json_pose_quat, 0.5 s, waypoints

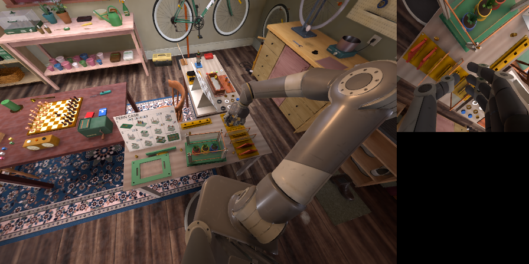R 569 100 226, 2 10 -99, 29 95 10, 13, tips 0 -19 176, 30 18 178, 0 18 178, -30 17 178. Base. Head 16 58. Camera 6 175 946, 50 15 -85, 28 -96 0
{"arm": {"position": [0.569, 0.100, 0.226], "rotation": [0.003, 0.145, 0.988, 0.052], "gripper": 0.013, "thumb": [0.000, -0.019, 0.176], "index": [0.030, 0.018, 0.178], "middle": [0.000, 0.018, 0.178], "ring": [-0.030, 0.017, 0.178]}, "base": [0.000, 0.000, 0.000], "head": [0.282, 1.021]}

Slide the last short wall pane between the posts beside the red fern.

{"arm": {"position": [0.687, 0.071, 0.206], "rotation": [0.017, 0.402, 0.914, 0.042]}, "base": [0.000, 0.000, 0.001], "head": [0.280, 1.021]}
